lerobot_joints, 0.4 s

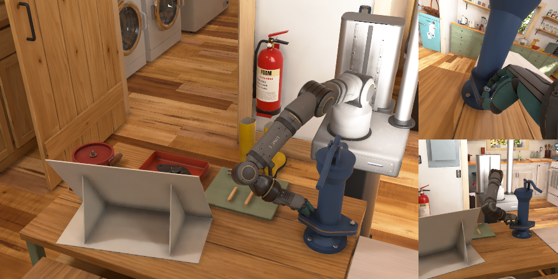R joints 16 68 -11 52 -127 -99 82, 505 -31 76, -44 31 -85, 29 94 19, 4, tips 15 27 89, 15 50 90, 5 37 59. Torso joints 565. Base. Camera 1646 207 1035, -77 -36 -53, -41 91 -2
{"j1.pos": 15.6, "j2.pos": 68.4, "j3.pos": -10.6, "j4.pos": 51.8, "j5.pos": -126.7, "j6.pos": -99.3, "j7.pos": 81.7, "grip.pos": 5, "thumb_x.pos": 14.7, "thumb_y.pos": 27.1, "thumb_z.pos": 88.9, "index_x.pos": 15.2, "index_y.pos": 50.0, "index_z.pos": 90.5, "middle_x.pos": 5.3, "middle_y.pos": 36.6, "middle_z.pos": 59.5, "t1.pos": 565.2, "forward.pos": 0.0, "left.pos": 0.0, "turn_left.pos": 0.0}

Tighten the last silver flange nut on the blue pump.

{"j1.pos": 13.1, "j2.pos": 49.1, "j3.pos": -13.9, "j4.pos": 84.8, "j5.pos": -116.8, "j6.pos": -73.4, "j7.pos": 81.7, "grip.pos": 0, "thumb_x.pos": 14.8, "thumb_y.pos": 34.2, "thumb_z.pos": 86.6, "index_x.pos": 16.2, "index_y.pos": 43.0, "index_z.pos": 87.5, "middle_x.pos": 5.3, "middle_y.pos": 36.7, "middle_z.pos": 55.5, "t1.pos": 565.1, "forward.pos": 0.0, "left.pos": 0.0, "turn_left.pos": 0.0}
